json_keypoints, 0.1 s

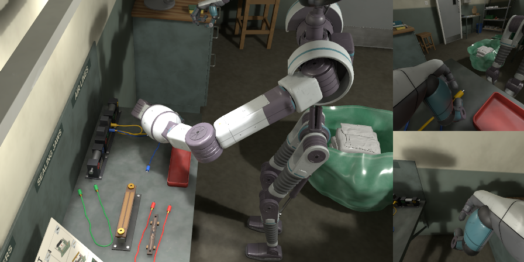R 517 -425 331, 11 43 -90, 97 -25 0, 11, tips 24 36 134, 26 81 135, 9 54 93. L 550 53 7, -41 15 -90, 35 94 0, 14, tips 24 -34 133, 26 -82 135, 9 -54 93. Base. Camera 327 1558 1464, 7 -73 -68, -99 -14 5
{"right": {"points": [503.9, -476.9, 438.9, 502.3, -421.6, 331.3, 531.9, -429.4, 331.2], "thumb": [24.4, 36.4, 133.5], "index": [25.9, 80.8, 135.1], "middle": [8.5, 54.0, 93.0]}, "left": {"points": [599.1, 35.6, 115.1, 555.6, 69.2, 7.1, 544.0, 37.5, 7.2], "thumb": [23.7, -34.0, 132.8], "index": [25.7, -82.1, 135.0], "middle": [8.7, -54.1, 92.6]}, "base": [0.0, 0.0, 0.000]}

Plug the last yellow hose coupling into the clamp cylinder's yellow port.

{"right": {"points": [504.3, -477.3, 438.5, 502.3, -421.8, 331.0, 532.5, -429.7, 330.9], "thumb": [24.5, 36.3, 133.6], "index": [26.0, 80.4, 135.7], "middle": [8.5, 54.2, 92.4]}, "left": {"points": [599.1, 35.7, 106.2, 555.6, 69.2, -1.9, 544.0, 37.5, -1.8], "thumb": [23.7, -33.8, 132.7], "index": [25.6, -82.1, 134.9], "middle": [8.7, -53.9, 92.1]}, "base": [0.1, 0.0, 0.000]}
